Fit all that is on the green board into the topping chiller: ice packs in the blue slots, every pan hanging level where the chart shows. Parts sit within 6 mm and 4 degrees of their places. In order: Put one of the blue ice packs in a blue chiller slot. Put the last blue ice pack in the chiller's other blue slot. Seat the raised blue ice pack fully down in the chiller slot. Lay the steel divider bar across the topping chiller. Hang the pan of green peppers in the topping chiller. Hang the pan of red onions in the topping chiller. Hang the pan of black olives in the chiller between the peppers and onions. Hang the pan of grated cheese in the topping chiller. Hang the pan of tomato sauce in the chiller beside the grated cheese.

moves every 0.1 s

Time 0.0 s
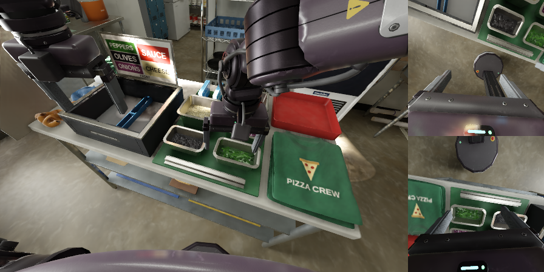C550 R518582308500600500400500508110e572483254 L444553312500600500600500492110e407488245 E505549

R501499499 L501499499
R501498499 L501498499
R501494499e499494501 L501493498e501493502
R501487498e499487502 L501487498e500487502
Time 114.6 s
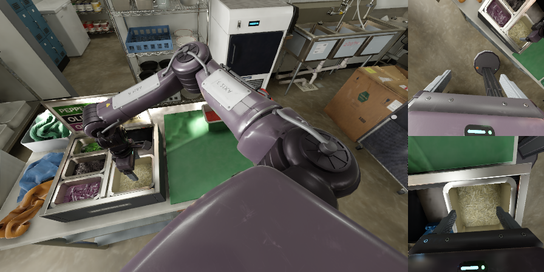C552 R432647323500600500520500402090e499547338 L401552237501600500568499573110e431488165 E453552

R536495536500500500500e534491517
R537498538e535494515
R537500537e533497512
R537500536e533498510
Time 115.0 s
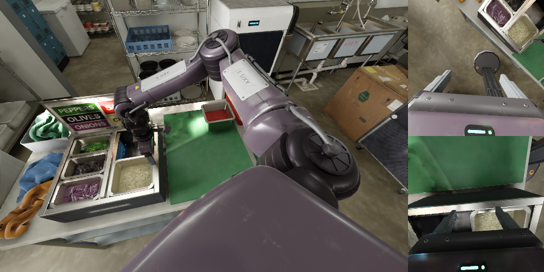C552 R448646339500600499520499402087e514543345 L401552237501600500568500573110e430487165 E453552

R536500536e532498508
R536501536e531498506
R536501536
R536501536
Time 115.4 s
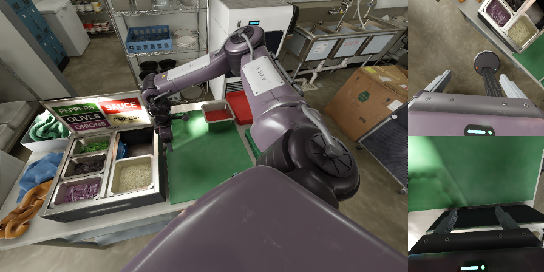C552 R464646356500600499520499402087e529543348 L401552237501600500568500573110e430488165 E453552

R536502537
R536502536
R536502536
R535501536
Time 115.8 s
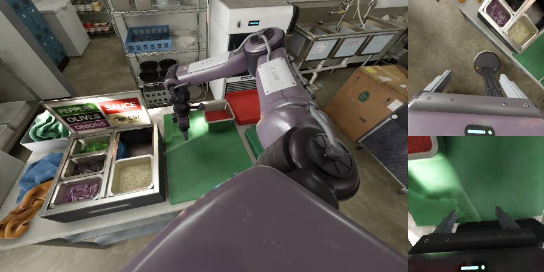C552 R479647373500600499520499402087e541544348 L401552237501600500568500573110e430487165 E453552

R535501535501499500500
R536502535e515508499
R536502535e512511500
R536502535
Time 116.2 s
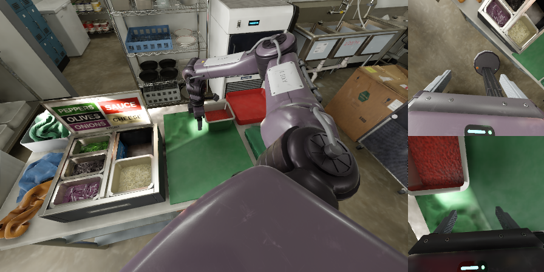C552 R495649389500600500521500402087e548548347 L401553237500600500568500573110e429488165 E453552

R535502536
R535502536
R534501534
R533501532
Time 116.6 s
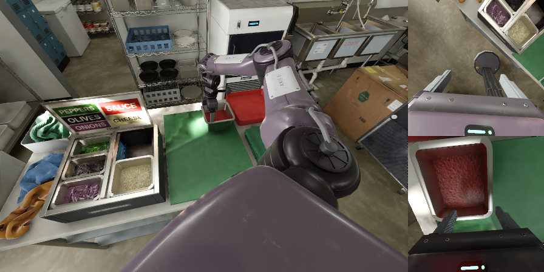C552 R511651405500600500521500402087e547551347 L401553237500600500568500573110e429488165 E453552

R528500528
R522500522
R514499514
R506499504e492508500
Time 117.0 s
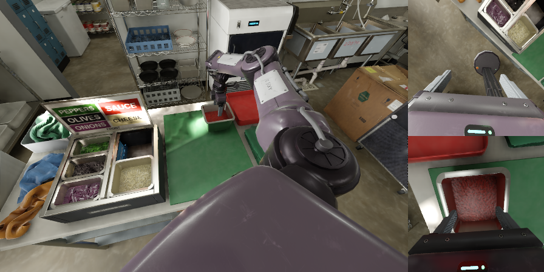C552 R521652416500600500521500402087e540554348 L401553237500600500568500573110e429488164 E453552

Re497506500
hold
hold
R500509497500500501500
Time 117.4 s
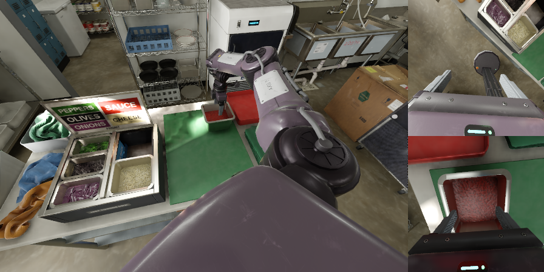C552 R521651416500600500521500402087e541554348 L401552237500600500568500573110e430487165 E453552

R499520496
R499524497501500500500
R500523498
R500518497
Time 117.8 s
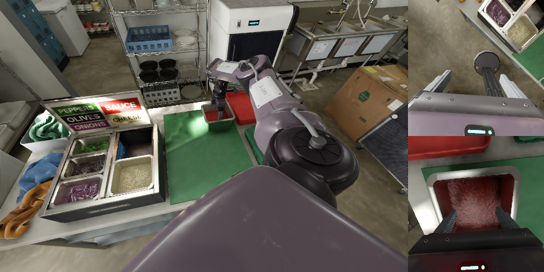C552 R521661416500600500521500402087e538561348 L401552237500600500568500573110e430487165 E453552

R500512497500500500523
R500506498
R500502498
R501500497
